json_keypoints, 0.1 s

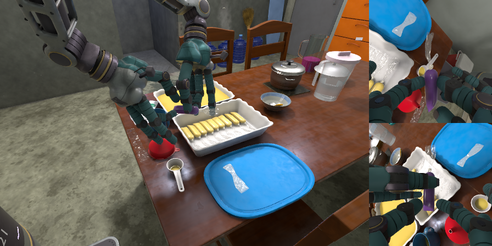R 668 205 251, 73 -3 -68, -54 -64 -55, 28, tips 0 -32 232, 37 125 232, 0 25 235, -37 124 232. L 734 185 237, -34 -53 -78, -68 -43 59, 22, tips 0 27 231, 37 -127 231, 0 -22 233, -37 -127 231. Camera 462 -353 619, 33 73 -60, 90 -43 -3
{"right": {"points": [580.3, 208.1, 332.8, 680.9, 220.5, 264.3, 654.8, 189.7, 237.5], "thumb": [0.0, -31.9, 232.0], "index": [36.8, 124.5, 232.5], "middle": [0.0, 24.8, 234.9], "ring": [-36.8, 124.3, 232.5]}, "left": {"points": [775.1, 248.0, 330.9, 720.1, 175.8, 249.7, 748.4, 193.7, 225.2], "thumb": [0.0, 27.4, 231.1], "index": [36.8, -126.9, 230.9], "middle": [0.0, -22.5, 233.0], "ring": [-36.8, -127.2, 231.2]}}

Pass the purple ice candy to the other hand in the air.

{"right": {"points": [545.5, 209.9, 365.5, 653.4, 230.4, 304.1, 612.5, 182.5, 262.6], "thumb": [0.0, -44.7, 232.0], "index": [36.9, 147.8, 219.4], "middle": [0.0, 39.9, 234.9], "ring": [-36.9, 153.6, 215.4]}, "left": {"points": [775.0, 247.5, 331.4, 725.2, 179.5, 245.0, 743.8, 190.8, 229.5], "thumb": [0.0, 10.9, 225.3], "index": [36.9, -125.0, 231.6], "middle": [0.0, 0.5, 224.0], "ring": [-36.9, -125.0, 232.5]}}
